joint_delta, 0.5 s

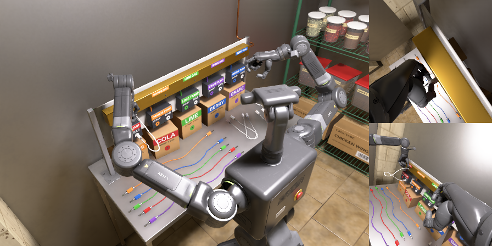R joints 73 83 -17 111 120 -79 11, 333 -307 459, 21 42 -88, 78 47 41, 17, tips 16 24 107, 17 70 108, 6 43 74, -10 40 66, -22 39 59. L joints 112 28 -85 62 96 -101 128, 589 164 349, 17 -64 -75, -7 -76 64, 2, tips 17 -34 107, 18 -58 109, 6 -45 63, -10 -43 56, -22 -42 51. Torso joints 310. Base. Camera -322 581 1103, 61 -46 -64, -64 -77 -6

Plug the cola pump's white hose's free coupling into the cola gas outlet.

R500497498497497499498501t500500499i500500500m500500500r500500500l500500500 L498474499454493505476498t505473478i507527478m500500500r500499499l501501500 B500500500
